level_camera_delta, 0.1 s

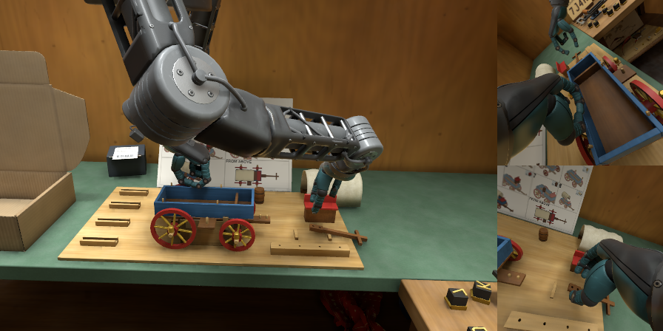R 167 382 736, -23 97 5, 23 0 97, 33, tips 15 23 124, 24 71 125, 6 71 125, -10 40 66. L -123 376 790, 0 100 8, -100 0 2, 0, tips 16 -41 105, 23 -49 106, 6 -45 64, -10 -43 57. Base. Camera 1308, 1 37 93, 100 -3 0

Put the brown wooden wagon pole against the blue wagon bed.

R525533506497487491501t500500500i500500500m500500500r500500500 L500501500500500500501t501499500i497499501m500500499r500500500 B500500500
